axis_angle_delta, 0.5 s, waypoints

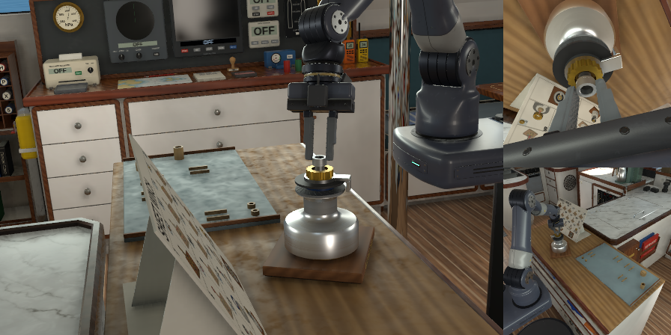R 476 346 1054, 15 29 -94, -89 45 0, 25. Base. Camera 770 1362 1368, -16 -94 -30, -98 19 -6

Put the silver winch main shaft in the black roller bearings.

position: -0.1 0.0 -1.1; rotation: -1.00 0.05 -0.06 0.3; gripper: 0.0
base: 0.0 0.0 0.0
